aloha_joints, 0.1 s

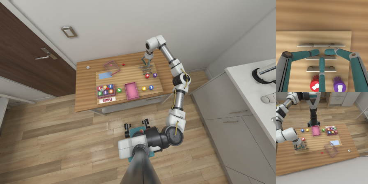R joints 96 35 -71 58 -104 98 -39, 742 -242 80, 12 0 -99, -50 -86 -6, 16, tips 0 -14 200, 12 7 200, -13 7 200. Torso joints 249. Base. Camera 148 -19 896, 35 -7 -93, -21 -98 0
[1.683, 0.607, -1.238, 1.012, -1.812, 1.716, -0.673, 0.09, 0.000, -0.014, 0.200, 0.012, 0.007, 0.200, -0.013, 0.007, 0.200, 0.249, 0.000, 0.000, 0.000]

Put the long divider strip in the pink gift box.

[1.679, 0.558, -1.232, 0.913, -1.824, 1.737, -0.353, 0.10, 0.000, -0.015, 0.200, 0.013, 0.008, 0.200, -0.013, 0.008, 0.200, 0.249, 0.000, 0.000, 0.000]
